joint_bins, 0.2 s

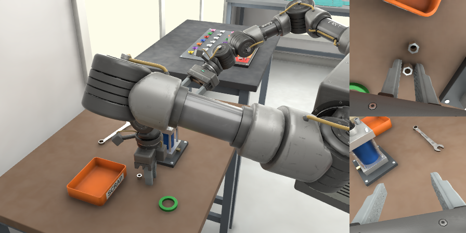R joints 98 35 -118 96 -7 15 -94, 617 -62 101, 22 83 -50, 97 -26 0, 70. L joints 110 32 -126 111 -61 8 8, 496 258 12, 0 0 -100, 40 -92 0, 21. Torso joints 639. Base. Camera -3 776 658, 53 -67 -53, -78 -62 0

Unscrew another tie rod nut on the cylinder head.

128 128 128 128 128 128 128 162 136 128 129 130 125 135 111 49 128 128 128 128
